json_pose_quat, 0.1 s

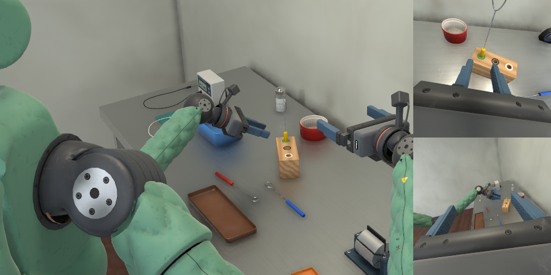R 537 -511 420, 66 74 -7, 74 -67 -4, 110. L 969 -172 110, 48 -72 -50, -84 -55 0, 36. Camera -671 -771 1090, 79 37 -49, 39 -92 -8
{"right": {"position": [0.537, -0.511, 0.420], "rotation": [0.292, -0.674, -0.285, -0.616], "gripper": 0.110}, "left": {"position": [0.969, -0.172, 0.110], "rotation": [0.238, 0.761, -0.411, 0.442], "gripper": 0.036}}

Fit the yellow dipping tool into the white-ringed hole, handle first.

{"right": {"rotation": [0.291, -0.674, -0.285, -0.617]}, "left": {"position": [0.980, -0.188, 0.100]}}
